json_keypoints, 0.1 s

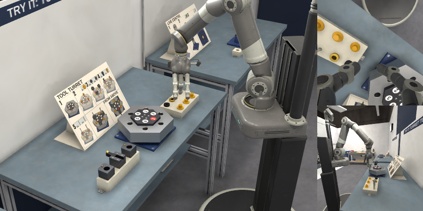R 380 -276 987, 0 7 -100, 9 99 7, 33, tips 0 -33 176, 30 124 157, 0 24 177, -30 124 157. Base. Camera 699 1713 2133, -9 -84 -53, -99 10 1
{"arm": {"points": [379.4, -285.1, 1106.2, 377.3, -302.8, 984.6, 381.9, -250.2, 988.4], "thumb": [0.0, -32.5, 175.9], "index": [30.3, 124.2, 157.3], "middle": [0.0, 23.7, 177.3], "ring": [-30.3, 124.2, 157.3]}, "base": [0.0, 0.0, 0.000]}

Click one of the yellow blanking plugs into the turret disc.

{"arm": {"points": [368.8, -316.2, 1081.5, 367.1, -330.3, 960.2, 371.3, -285.3, 963.4], "thumb": [0.0, -25.6, 174.4], "index": [30.3, 122.5, 159.5], "middle": [0.0, 17.8, 175.4], "ring": [-30.3, 122.5, 159.5]}, "base": [0.3, 0.0, 0.000]}
